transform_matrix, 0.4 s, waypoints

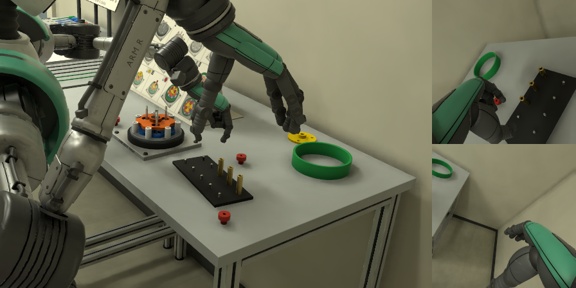R 342 -415 1214, 0 0 -100, 100 0 0, 96, tips 15 -12 123, 21 106 124, 4 106 125, -13 107 122, -28 104 102. L 497 119 946, 0 1 -100, -96 28 0, 27, tips 15 -17 124, 15 -76 125, 6 -43 74, -10 -40 66, -22 -39 60. Base. Camera 88 -1000 1469, 32 85 -41, 94 -32 7
right matrix: -0.001 1.000 0.000 0.342 1.000 0.001 -0.001 -0.415 -0.001 0.000 -1.000 1.214; gripper: 0.096; thumb: 0.015 -0.012 0.123; index: 0.021 0.106 0.124; middle: 0.004 0.106 0.125; ring: -0.013 0.107 0.122; little: -0.028 0.104 0.102
left matrix: -0.283 -0.959 -0.003 0.497 -0.959 0.283 0.005 0.119 -0.004 0.004 -1.000 0.946; gripper: 0.027; thumb: 0.015 -0.017 0.124; index: 0.015 -0.076 0.125; middle: 0.006 -0.043 0.074; ring: -0.010 -0.040 0.066; little: -0.022 -0.039 0.060
base: 0.000 0.000 0.000

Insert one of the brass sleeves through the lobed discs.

right matrix: -0.001 1.000 0.000 0.342 1.000 0.001 0.000 -0.415 0.000 0.000 -1.000 1.213
left matrix: -0.476 -0.880 0.001 0.513 -0.880 0.476 -0.005 0.081 0.004 -0.003 -1.000 0.939; gripper: 0.028; index: 0.015 -0.077 0.125; middle: 0.006 -0.043 0.075; ring: -0.010 -0.040 0.067; little: -0.021 -0.039 0.060
